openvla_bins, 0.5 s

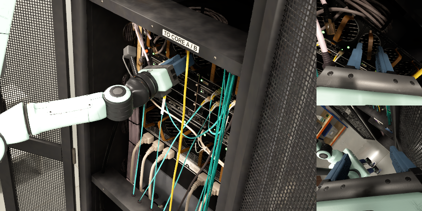R 84 317 780, -32 18 93, 94 21 28, 94. L 63 -114 1126, 69 -48 54, 64 4 -77, 34. Camera 828, 6 -84 -54

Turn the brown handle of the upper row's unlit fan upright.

128 128 128 128 128 128 255 139 119 134 122 131 120 92
